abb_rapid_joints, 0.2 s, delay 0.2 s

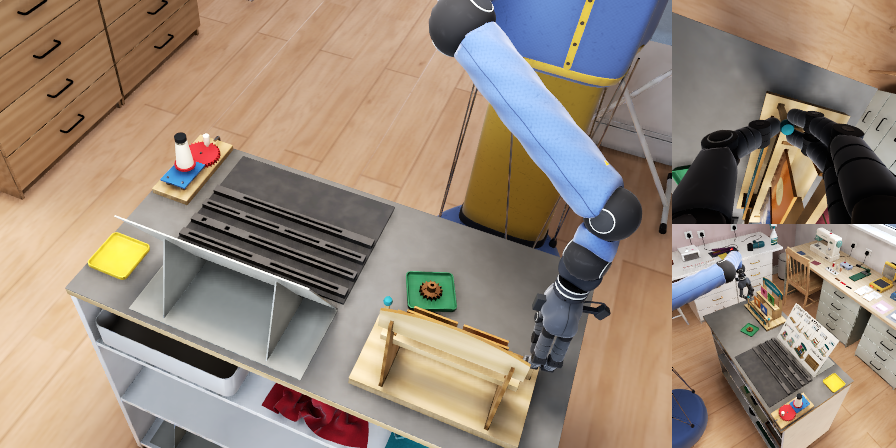R joints 95 -8 -115 61 -68 8 145, 895 212 956, 14 -3 -99, 95 28 13, 7, tips 0 -15 176, 15 13 178, -15 14 178. Torso joints 803. Base. Camera 1704 129 2095, -61 -27 -74, -44 90 3
MoveAbsJ [95.5,-8.0,-115.3,61.4,-68.3,8.3,145.4], vmax, fine, tool0;
g_MoveTo 6.6;
Set_thumb [0.0,-15.4,176.3];
Set_index [15.2,13.5,177.9];
Set_middle [-15.2,14.0,177.8];
Set_torso [802.8];
Set_base [0.0,0.0,0.0];

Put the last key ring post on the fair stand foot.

MoveAbsJ [95.4,-8.0,-115.3,61.5,-68.2,8.1,145.6], vmax, fine, tool0;
g_MoveTo 4.3;
Set_thumb [0.0,-15.2,176.3];
